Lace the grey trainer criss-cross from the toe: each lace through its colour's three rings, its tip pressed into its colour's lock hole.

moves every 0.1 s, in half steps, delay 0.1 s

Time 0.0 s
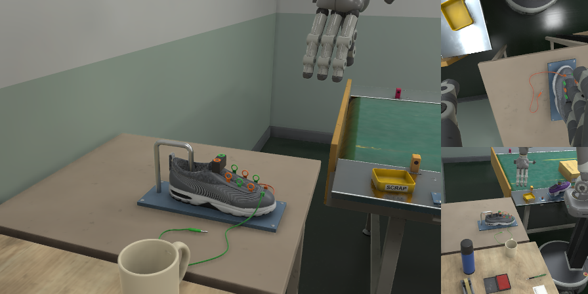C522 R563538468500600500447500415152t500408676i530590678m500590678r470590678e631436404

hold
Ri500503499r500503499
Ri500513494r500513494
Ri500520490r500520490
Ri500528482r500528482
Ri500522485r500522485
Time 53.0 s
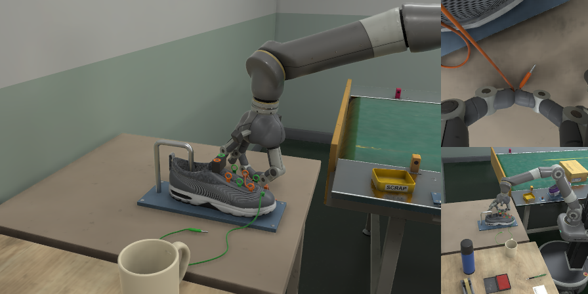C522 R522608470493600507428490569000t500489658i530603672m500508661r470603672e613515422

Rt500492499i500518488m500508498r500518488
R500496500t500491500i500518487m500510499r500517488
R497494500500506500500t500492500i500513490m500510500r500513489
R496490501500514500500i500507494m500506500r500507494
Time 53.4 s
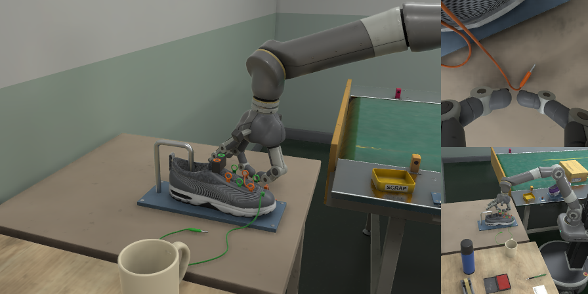C522 R522608470493600507429490570011t500481658i530621660m500516660r470621660e613515422

R496486501499524498500m500502500
R495484503499534498500
R492484503500540500500
R492484503500540500500
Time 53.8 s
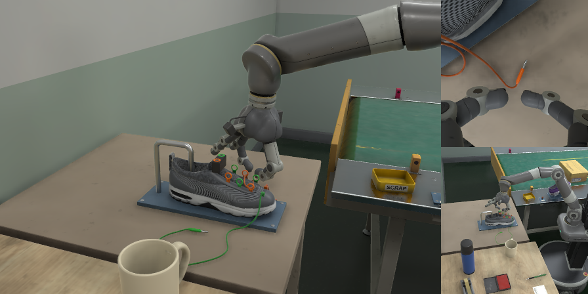C522 R521604470495600508448491585016t500480658i530625657m500519660r470625657e611516421

R494488502500536500500
R494492502503528500500
R496496501502516499500
hold
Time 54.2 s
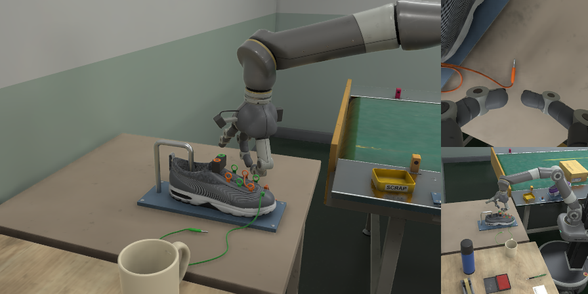C522 R520602470497600509467490594016t500479658i530625657m500519660r470625657e608516420

R501500502
hold
hold
hold
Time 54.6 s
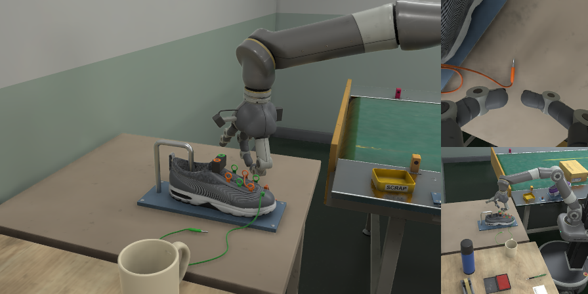C522 R520602471497600509467490594016t500479658i530625657m500519660r470625657e608516420

hold
hold
hold
hold
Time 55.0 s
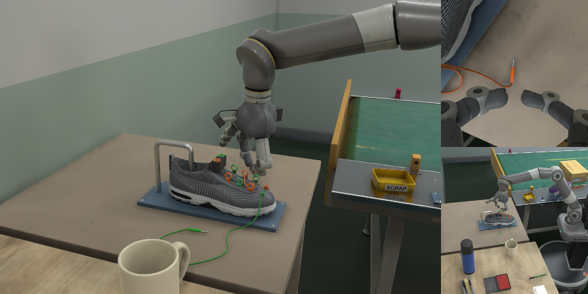C522 R520602471497600509467490594016t500479658i530625657m500519660r470625657e608516420

hold
hold
hold
hold
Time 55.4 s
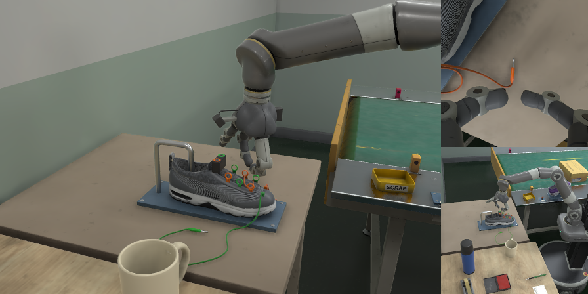C522 R520602471497600509467490594016t500479658i530625657m500519660r470625657e608516420

hold
hold
hold
hold
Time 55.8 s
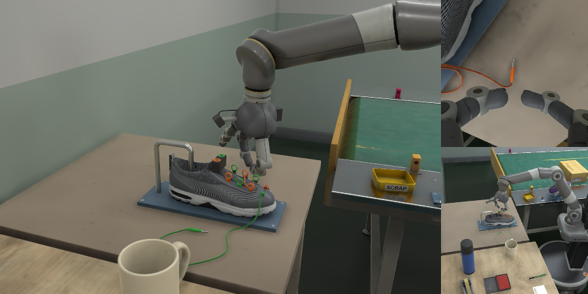C522 R520602471497600509467490594016t500479658i530625657m500519660r470625657e608516420

hold
hold
hold
hold
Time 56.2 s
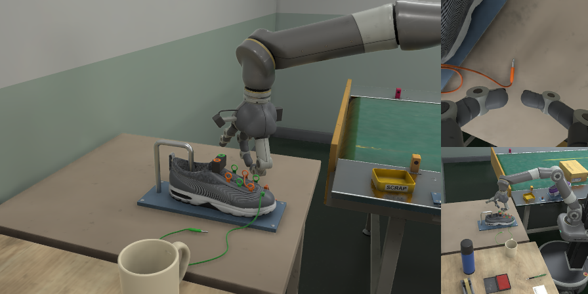C522 R520602471497600509467490594016t500479658i530625657m500519660r470625657e608516420

hold
hold
hold
hold
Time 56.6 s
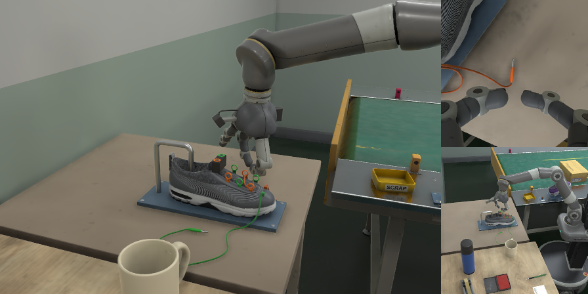C522 R520602471497600509467490594016t500479658i530625657m500519660r470625657e608516420

hold
hold
hold
hold
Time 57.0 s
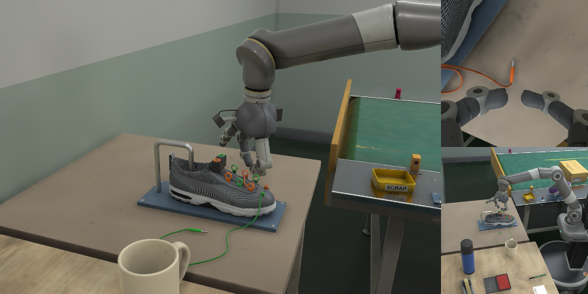C522 R520602471497600509467490594016t500479658i530625657m500519660r470625657e608516420

hold
R497512500501502502500t500504500m500496500
R494524499t500503499i500499501m500497499r500499501
R494532499498502501500t500503500i500500501m500497500r500499500
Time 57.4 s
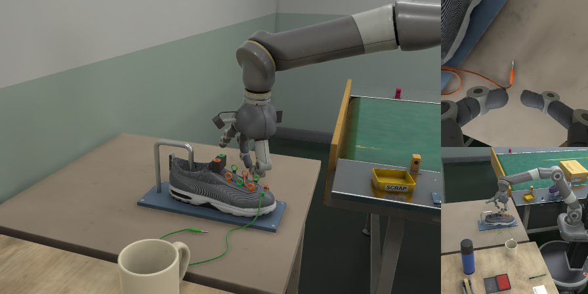C522 R519605470497599510468490594011t500481657i530625657m500516660r470625657e608517420

R496532498498502501500i500499501m500498499r500499501
R499526498t500503499i500495504m500495498r500495504
R498518497501502502500t500499500i500499500m500499500r500501499
R499512498t500502499i500501499m500496499r500497502
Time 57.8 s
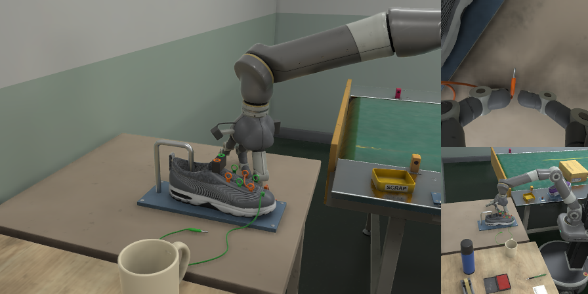C522 R519611470496600509470490595006t500483657i530618663m500513658r470621660e607518421

R500508500t500500501i500503497m500502502r500503497
hold
R501504502i500503497
Ri500508493
